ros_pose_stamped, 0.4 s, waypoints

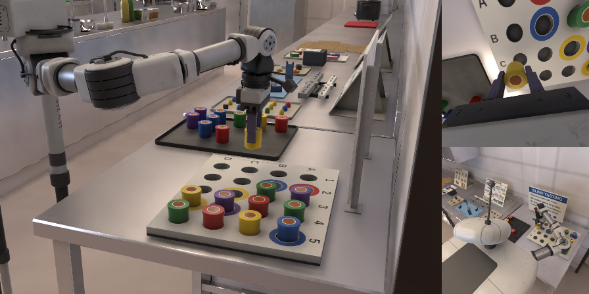R 740 97 108, -1 0 -100, 2 -100 0, 41. Base. Camera 1018 -999 487, -29 89 -34, 95 32 2
pose: {position: {x: 0.7405, y: 0.0967, z: 0.1076}, orientation: {x: -1.000, y: -0.012, z: 0.003, w: 0.002}}
gripper: {position: 0.0414}
base: {forward: 0.0000, left: 0.0000, turn_left: 0.000}

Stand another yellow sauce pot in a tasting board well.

pose: {position: {x: 0.7417, y: -0.0552, z: 0.0949}, orientation: {x: -1.000, y: -0.012, z: 0.003, w: 0.002}}
gripper: {position: 0.0315}
base: {forward: -0.0002, left: 0.0001, turn_left: 0.000}
